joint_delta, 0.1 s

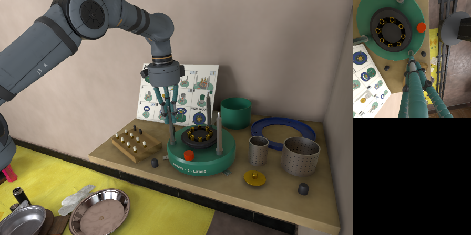R joints -17 28 55 58 -22 80 23, 684 -45 170, 0 1 -100, -84 -55 0, 14. Torso joints 811. Base. Camera 119 -401 523, 77 45 -46, 45 -89 -11

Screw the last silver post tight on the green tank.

R470535512475488517756493 B500500500
